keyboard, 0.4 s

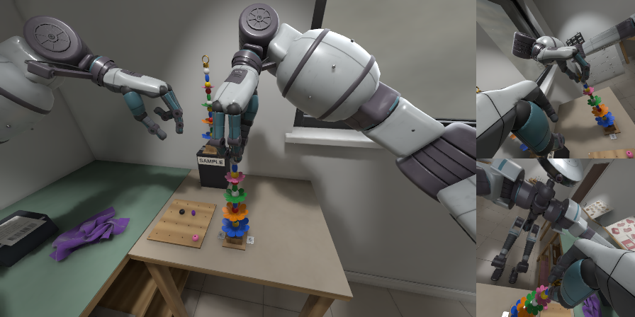R -6 158 311, -4 100 -5, -50 -6 -87, 6, tips 22 44 153, 33 70 155, 9 72 154. L -185 147 410, 28 96 6, -94 28 -17, 13, tips 21 -34 153, 23 -82 155, 8 -54 93. Base. Head 10 30. Camera 1269, 0 50 87, 100 0 0

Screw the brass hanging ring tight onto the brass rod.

R> e4 x6 thumb 1 7 -3 index 0 -4 -2 middle -1 -4 -2
